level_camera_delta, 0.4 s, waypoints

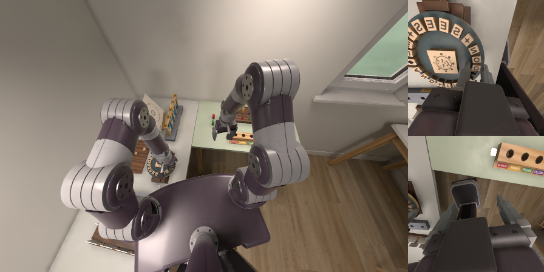R 106 636 385, 0 100 0, 97 0 23, 94. L -192 765 254, 0 100 0, 97 0 -26, 27. Base. Camera 1645, 0 86 52, 100 0 0

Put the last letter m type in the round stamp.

R500500500500500500500 L497485502501497500504 B500500500
